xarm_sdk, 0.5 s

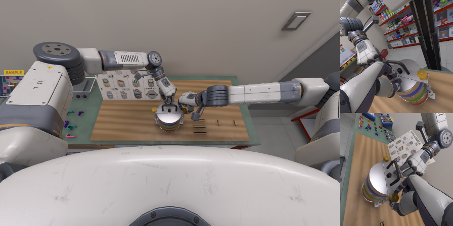R 397 -77 192, 0 0 -100, 63 78 0, 10, tips 16 29 124, 15 64 125, 6 44 72, -10 40 64, -21 39 57. L 443 18 185, -21 -2 -98, 69 70 -16, 0, tips 16 -47 121, 23 -54 124, 5 -51 121, -10 -43 56, -22 -41 51. Base. Head 0 63. Camera 109 0 718, 46 0 -89, 0 -100 0
right.set_servo_cartesian([396.6, -76.7, 192.4, -179.7, 0.0, 140.9])
right.set_gripper_position(89)
right.move_thumb(15.5, 28.8, 123.8)
right.move_index(15.4, 64.0, 125.1)
right.move_middle(6.3, 43.8, 71.7)
right.move_ring(-9.8, 40.4, 63.7)
right.move_little(-21.0, 39.4, 57.3)
left.set_servo_cartesian([443.5, 18.2, 184.6, -170.5, -8.0, 134.1])
left.set_gripper_position(0)
left.move_thumb(16.1, -46.7, 120.9)
left.move_index(23.2, -54.1, 124.3)
left.move_middle(5.5, -51.0, 121.1)
left.move_ring(-10.5, -42.7, 55.8)
left.move_little(-22.0, -41.4, 50.7)
base.move(0.0, 0.0, 0.0)
head.move(0.0, 63.1)

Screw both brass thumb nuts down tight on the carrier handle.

right.set_servo_cartesian([399.5, -76.8, 191.4, -179.8, -0.6, 122.2])
right.set_gripper_position(0)
right.move_thumb(16.0, 36.2, 122.6)
right.move_index(16.4, 54.8, 123.2)
right.move_middle(6.3, 43.8, 65.8)
right.move_ring(-9.7, 40.3, 59.0)
right.move_little(-20.7, 39.5, 53.9)
left.set_servo_cartesian([443.8, 21.8, 166.1, -171.1, -8.6, 134.0])
left.move_thumb(15.4, -44.4, 121.5)
left.move_index(22.5, -52.4, 123.9)
left.move_middle(5.9, -53.0, 123.7)
left.move_ring(-10.4, -42.1, 58.0)
left.move_little(-21.6, -41.3, 52.7)
base.move(0.0, -0.1, 0.0)
